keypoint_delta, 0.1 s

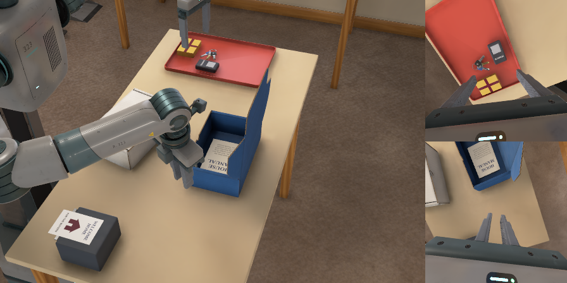R -78 924 818, 5 98 17, 67 9 -74, 24. L -68 997 1551, 0 100 0, -58 0 -82, 113. Base. Camera 1106, -1 70 71, 100 1 0

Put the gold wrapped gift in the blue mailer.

R500500500 L472502561531500484470500516 B500500500
